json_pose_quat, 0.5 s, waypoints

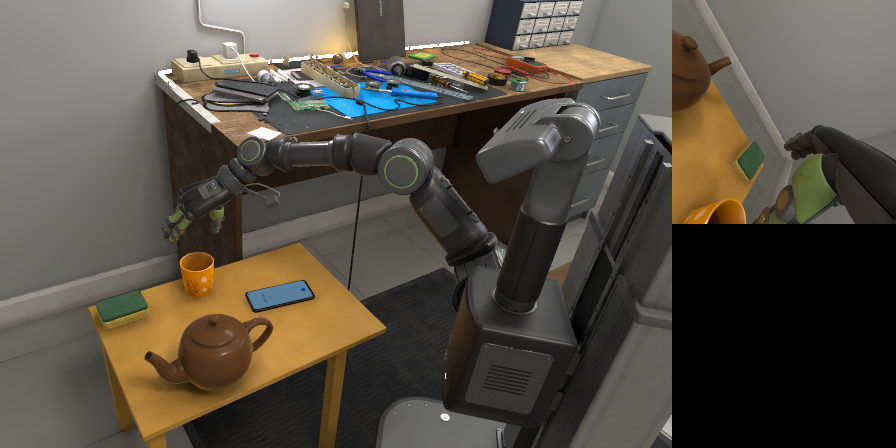R 662 -185 198, 32 -10 -94, 65 75 14, 83, tips 16 -2 113, 26 100 110, 7 102 114, -12 46 64, -26 44 58. Camera 249 676 824, 11 -84 -53, -98 -18 8
{"arm": {"position": [0.662, -0.185, 0.198], "rotation": [0.172, 0.356, 0.918, 0.012], "gripper": 0.083, "thumb": [0.016, -0.002, 0.113], "index": [0.026, 0.100, 0.110], "middle": [0.007, 0.102, 0.114], "ring": [-0.012, 0.046, 0.064], "little": [-0.026, 0.044, 0.058]}}

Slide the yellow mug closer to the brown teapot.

{"arm": {"position": [0.664, -0.227, 0.141], "rotation": [0.161, 0.358, 0.918, -0.064]}}
